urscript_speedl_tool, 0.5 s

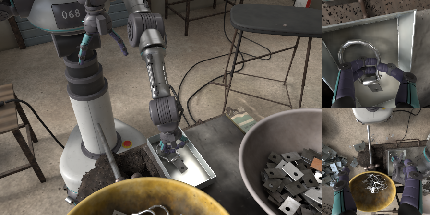R -129 310 509, 0 100 0, 89 0 45, 83, tips 0 -50 96, 8 49 97, -8 49 97. L 36 590 468, 18 98 11, 96 -19 18, 0, tips 0 7 83, 8 -4 85, -8 -4 84. Camera 600, 0 68 74, 100 0 0

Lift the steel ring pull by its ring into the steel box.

speedl(in_tool([0.000, 0.000, 0.000, 0.00, 0.00, 0.00]), a=5) # right
rq_move(0) # right
set_thumb([0.000, 0.000, 0.000]) # right
set_index([0.000, 0.000, 0.000]) # right
set_middle([0.000, 0.000, 0.000]) # right
speedl(in_tool([0.002, -0.002, 0.006, 0.00, -0.01, 0.00]), a=5) # left
rq_move(255) # left
set_thumb([0.000, 0.002, 0.003]) # left
set_index([0.000, -0.003, 0.003]) # left
set_middle([0.000, -0.002, 0.004]) # left
